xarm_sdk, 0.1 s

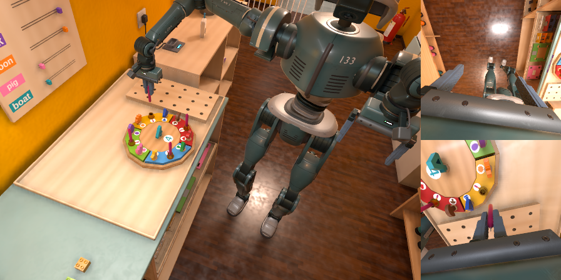R 289 -588 160, -1 0 -100, 25 -97 0, 11. L 358 201 437, 0 0 -100, 0 -100 0, 110. Base. Camera 950 80 911, -59 -31 -75, -55 83 10
right.set_servo_cartesian([289.3, -587.9, 160.5, 179.9, 0.7, 14.2])
right.set_gripper_position(86)
left.set_servo_cartesian([357.5, 201.4, 437.3, 180.0, 0.0, 0.1])
left.set_gripper_position(850)
base.move(0.0, 0.0, 0.0)

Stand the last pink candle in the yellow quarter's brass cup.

right.set_servo_cartesian([309.2, -568.0, 149.5, 180.0, 0.6, 14.2])
right.set_gripper_position(63)
left.set_servo_cartesian([357.6, 201.3, 437.3, 180.0, 0.0, 0.1])
base.move(0.2, 0.0, 0.0)
